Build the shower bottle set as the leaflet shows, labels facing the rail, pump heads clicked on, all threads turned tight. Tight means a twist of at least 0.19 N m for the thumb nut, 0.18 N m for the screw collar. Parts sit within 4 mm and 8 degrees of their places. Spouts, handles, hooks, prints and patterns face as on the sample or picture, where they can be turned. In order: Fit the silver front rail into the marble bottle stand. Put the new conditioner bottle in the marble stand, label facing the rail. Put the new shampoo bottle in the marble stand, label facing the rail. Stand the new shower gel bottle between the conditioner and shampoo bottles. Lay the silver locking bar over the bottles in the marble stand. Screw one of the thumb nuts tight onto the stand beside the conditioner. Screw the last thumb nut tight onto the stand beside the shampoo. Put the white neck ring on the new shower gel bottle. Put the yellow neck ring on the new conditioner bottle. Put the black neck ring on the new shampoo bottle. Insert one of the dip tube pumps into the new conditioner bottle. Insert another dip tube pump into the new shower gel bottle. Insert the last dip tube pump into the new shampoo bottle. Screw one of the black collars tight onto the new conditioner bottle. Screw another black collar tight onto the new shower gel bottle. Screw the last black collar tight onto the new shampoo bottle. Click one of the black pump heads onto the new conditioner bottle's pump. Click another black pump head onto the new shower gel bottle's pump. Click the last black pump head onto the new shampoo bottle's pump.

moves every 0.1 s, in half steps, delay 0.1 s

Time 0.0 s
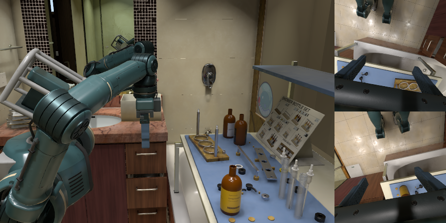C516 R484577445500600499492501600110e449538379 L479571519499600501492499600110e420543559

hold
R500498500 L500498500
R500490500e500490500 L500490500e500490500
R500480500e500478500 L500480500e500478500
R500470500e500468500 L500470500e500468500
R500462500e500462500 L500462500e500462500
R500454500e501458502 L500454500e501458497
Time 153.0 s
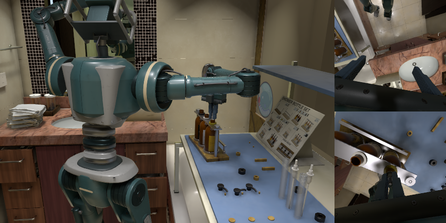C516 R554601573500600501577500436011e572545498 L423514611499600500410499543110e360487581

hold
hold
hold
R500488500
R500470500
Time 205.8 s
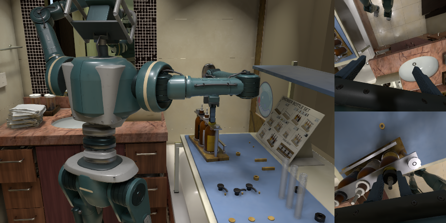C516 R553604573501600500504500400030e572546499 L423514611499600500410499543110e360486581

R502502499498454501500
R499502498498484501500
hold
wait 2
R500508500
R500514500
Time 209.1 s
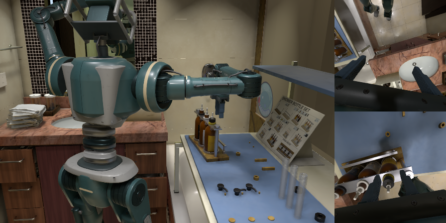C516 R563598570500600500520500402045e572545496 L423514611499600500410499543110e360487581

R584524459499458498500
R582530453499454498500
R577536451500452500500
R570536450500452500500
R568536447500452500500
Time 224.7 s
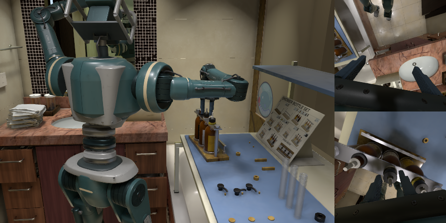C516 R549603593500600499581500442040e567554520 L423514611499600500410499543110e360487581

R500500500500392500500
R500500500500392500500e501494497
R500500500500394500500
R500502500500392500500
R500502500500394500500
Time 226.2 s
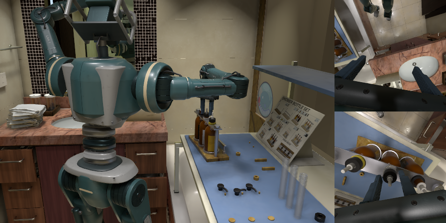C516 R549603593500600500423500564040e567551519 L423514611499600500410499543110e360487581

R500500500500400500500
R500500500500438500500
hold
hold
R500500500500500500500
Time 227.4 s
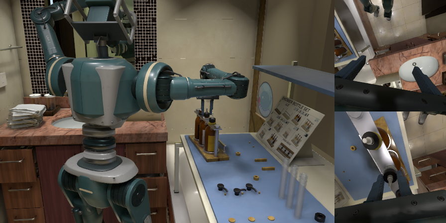C516 R549603593500600500400500501030e567551519 L423514611499600500410499543110e360487581

R500514500500534500500
R500516500498564501500
R500516500498594501500
R499516498500606500500
R499516498500608500500
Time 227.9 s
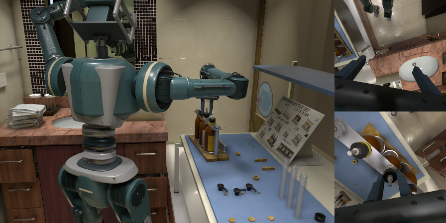C516 R549603593500600500411500546030e567552520 L423514611499600500410499543110e360487581

R499516498499608503500e500500500
R499516498499606503500e500500500
R499516498501608502500
R499516498501610502500
R497516499501608502500
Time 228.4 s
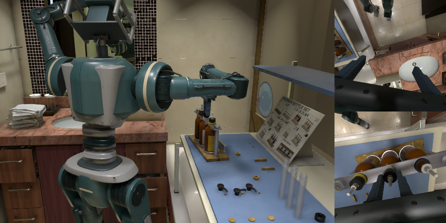C516 R549603593501600500492500600030e567552519 L423514611499600500410499543110e360487581

R498516501500608500500
R498516501500606500500
R498516501501608502500
R498516501501608502500
R499516498500608500500
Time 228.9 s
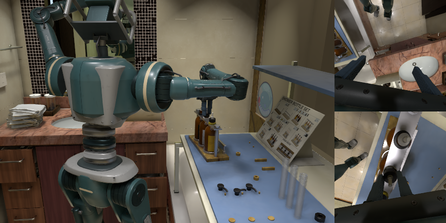C516 R549603593500600500580500560030e567553520 L423514611499600500410499543110e360487581

R499516498500608500500
R499516498500608500500
R498516501500608500500e500502500
R498516501498608501500
R500516500498608501500
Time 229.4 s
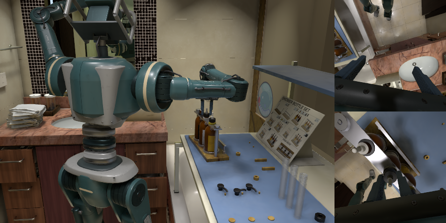C516 R549603593500600500593500463030e567554519 L423514611499600500410499543110e360487581

R499516498500608500500
R499516498501608502500
R500518500499608503500
R498520501498608501500
R498524501500608500500
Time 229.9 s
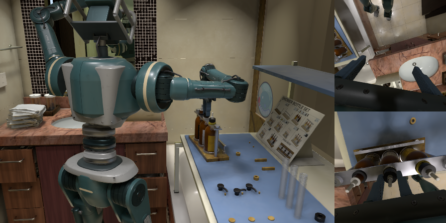C516 R549603593500600500517500401030e567555520 L423514611499600500410499543110e360487581

R500528500501608502500
R500528500501604502500
R500516500499578503500e501502497
R499504498499548503500
R499502498498524501500
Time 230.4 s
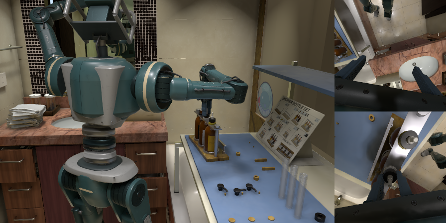C516 R549603593500600501432501427030e567556520 L423514611499600500410499543110e360487581

hold
hold
hold
R500502500499500503510
hold
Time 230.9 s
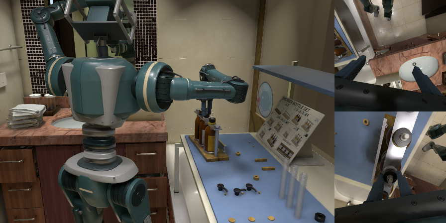C516 R549603593501600500425501434030e567555519 L423514611499600500410499543110e360487581

R500500500
hold
R500500500500494500500
R500500500500456500500
R500500500500416500500
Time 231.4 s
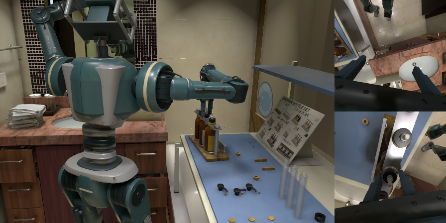C516 R549603593499600500426500433040e567556519 L423514611499600500410499543110e360487581

R500500500500398500500
R500500500500394500500
R500500500500394500500
R500500500500394500500
R500500500502396499500
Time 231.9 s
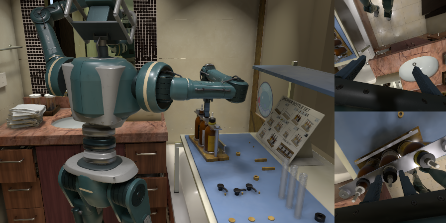C516 R549603593499600500507500400040e567555520 L423514611499600500410499543110e360487581

R500500500502396499500
R502500499500396500500
R500500500500394500500e501488502
R500500500500394500500
R500500500500396500500
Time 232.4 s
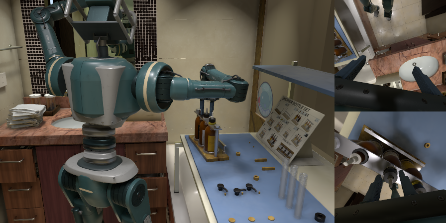C516 R549603593500600500588500453040e567554519 L423514611499600500410499543110e360487581

R500502500500396500500
R500502500500394500500
R500500500500394500500
R500500500500402500500
R500500500500440500500
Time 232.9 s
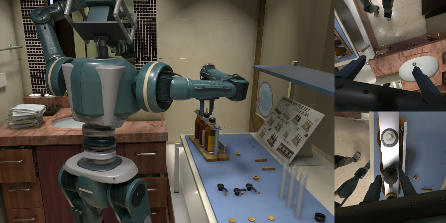C516 R549603593500600500588500548040e567553519 L423514611499600500410499543110e360487581

R500500500500480500500
hold
R500500500500500500500
R500500500500500500482
hold
hold
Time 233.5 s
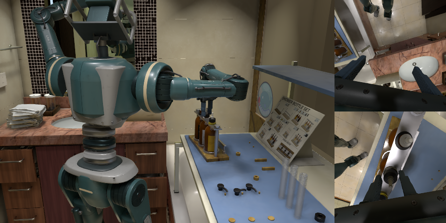C516 R549603593500600500571500570039e567553519 L423514611499600500410499543110e360487581

hold
R500502500500502500500
R500514500500514500500
R501526502500532500500
R500528500500562500500
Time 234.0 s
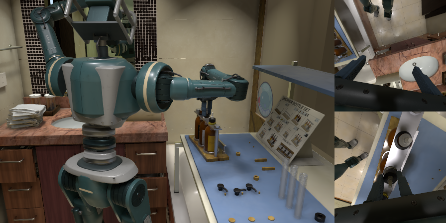C516 R549603593500600500574500567030e567553520 L423514611499600500410499543110e360487581

R500528500500586500500
R500526500498600501500
R499524498499602503500
R499524498499600503500e500508496
R499524498499600503500e501502497
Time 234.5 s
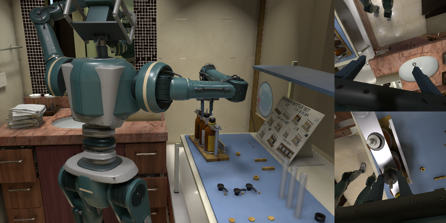C516 R549604593501600501600499496030e567555520 L423514611499600500410500543110e360487581

R499524498499602503500e500506500
R499524498499602503500
R499524498499600503500
R497524499499596503500
R497522499499578503500
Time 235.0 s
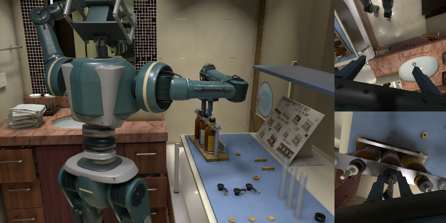C516 R549604593501600501556500417030e567555519 L423514611499600500410500543110e360487581

R497522499499554503500
R500522500499528503500
hold
hold
R497510499
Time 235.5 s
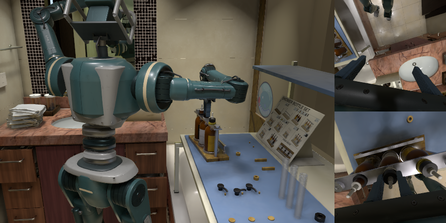C516 R549604593501600501518500402030e567555519 L423514611499600500410499543110e360487581

R497500499
R498498501
R497498499498496501500
R497500499498468501500
R499500498499438503500
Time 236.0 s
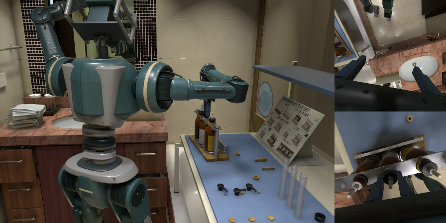C516 R549604593501600500518500402030e567555520 L423514611499600500410499543110e360487581

R499500498499424503500
R499500498498422501500
R500500500498422501500
R500502500500428500500
R499502498500456500500
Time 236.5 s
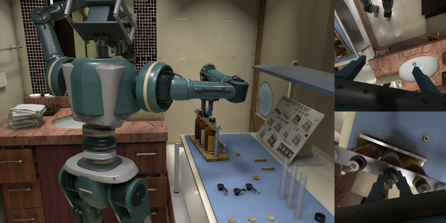C516 R549604593500600500576500435030e567555519 L423514611499600500410499543110e360487581

hold
R500502500497498499500
hold
hold
R501502497500500500515
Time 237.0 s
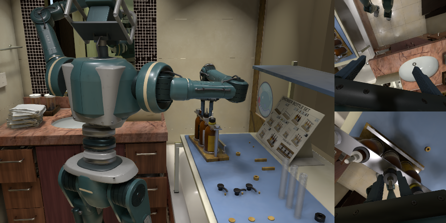C516 R549604593500600500587500451030e567555520 L423514611499600500410499543110e360487581

hold
R500500500
hold
R501498502
R501490502500506500500
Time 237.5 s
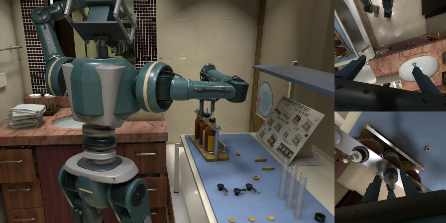C516 R549604593500600500587500451045e567555519 L423514611499600500410499543110e360487581

R501478502500512500500
R502472504500520500500
R506468508500528500500
R512468512500532500500
R518472516500534500500
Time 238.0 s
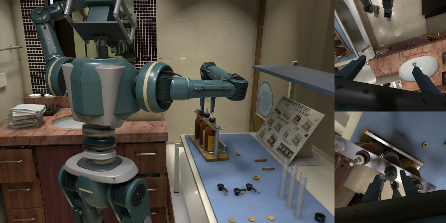C516 R550598594500600500579500439045e567553521 L423514611499600500410499543110e360487581

R528480513500534500500
R539490508500532500500
R556504496500528500500
R569516483500528500500
R577530467500524500500e516502458
